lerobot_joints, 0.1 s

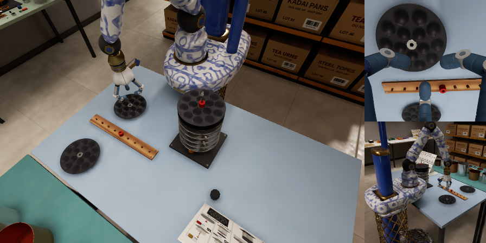R joints 11 27 -19 134 22 24 -105, 343 -153 890, -2 1 -100, 55 83 0, 44, tips 0 -30 133, 26 15 133, -26 15 133. Torso joints 582. Base. Camera 721 378 1515, -48 -32 -82, -52 85 -3
{"j1.pos": 11.3, "j2.pos": 26.9, "j3.pos": -19.2, "j4.pos": 133.6, "j5.pos": 22.2, "j6.pos": 23.6, "j7.pos": -105.5, "grip.pos": 31, "thumb_x.pos": 0.0, "thumb_y.pos": -30.2, "thumb_z.pos": 132.5, "index_x.pos": 26.1, "index_y.pos": 14.9, "index_z.pos": 132.5, "middle_x.pos": -26.4, "middle_y.pos": 15.0, "middle_z.pos": 133.0, "t1.pos": 582.4, "forward.pos": 0.0, "left.pos": 0.0, "turn_left.pos": 0.0}

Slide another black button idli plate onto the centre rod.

{"j1.pos": 19.5, "j2.pos": 34.4, "j3.pos": -14.0, "j4.pos": 131.0, "j5.pos": 26.5, "j6.pos": 17.9, "j7.pos": -110.0, "grip.pos": 31, "thumb_x.pos": 0.0, "thumb_y.pos": -30.5, "thumb_z.pos": 132.7, "index_x.pos": 26.1, "index_y.pos": 15.4, "index_z.pos": 132.8, "middle_x.pos": -26.4, "middle_y.pos": 14.3, "middle_z.pos": 133.1, "t1.pos": 582.4, "forward.pos": 0.0, "left.pos": -0.2, "turn_left.pos": 0.0}
